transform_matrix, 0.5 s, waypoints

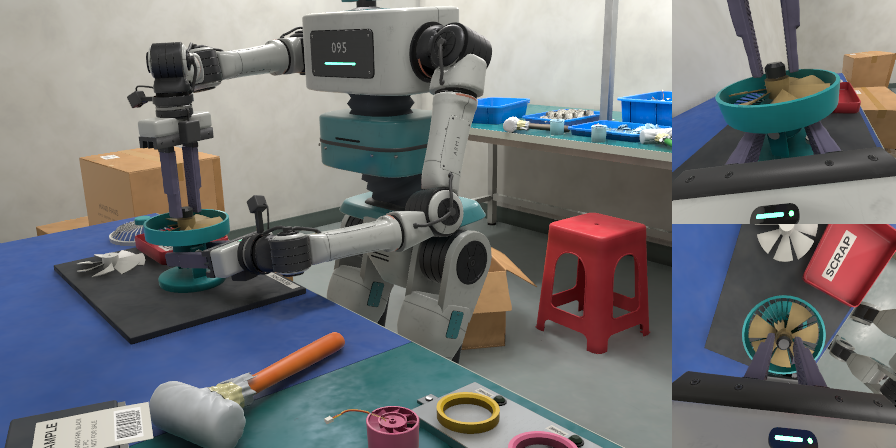R 541 25 152, 0 0 -100, -97 -24 0, 33. L 543 16 63, 24 -96 -16, -97 -24 0, 59. Base. Camera 1099 1180 463, -59 -76 -27, -78 62 -5
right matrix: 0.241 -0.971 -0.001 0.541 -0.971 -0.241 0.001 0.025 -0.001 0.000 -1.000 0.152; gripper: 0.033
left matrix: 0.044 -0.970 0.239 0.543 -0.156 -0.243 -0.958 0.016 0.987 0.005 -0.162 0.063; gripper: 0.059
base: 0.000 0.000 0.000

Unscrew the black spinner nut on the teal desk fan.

right matrix: 0.241 -0.971 -0.005 0.541 -0.971 -0.241 -0.003 0.025 0.002 0.005 -1.000 0.151; gripper: 0.002
left matrix: 0.048 -0.970 0.238 0.543 -0.162 -0.242 -0.957 0.017 0.986 0.007 -0.169 0.062; gripper: 0.049
